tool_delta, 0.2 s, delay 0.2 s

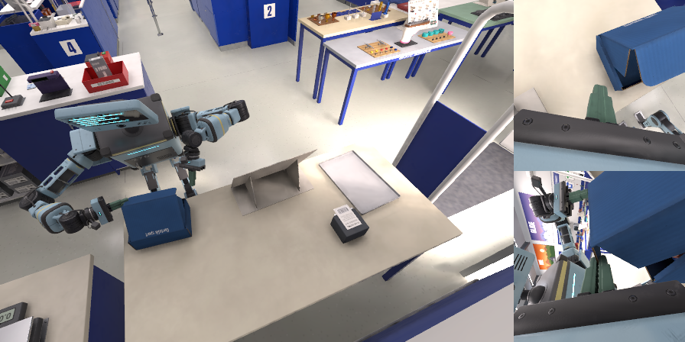R -642 883 590, 80 17 58, 11 90 -42, 2. L -344 863 668, -11 84 -53, -93 10 35, 0. Base. Camera 1065, -4 76 65, 100 5 0

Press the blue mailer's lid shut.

R488531505474500443498 L514509506496494512500 B500500500
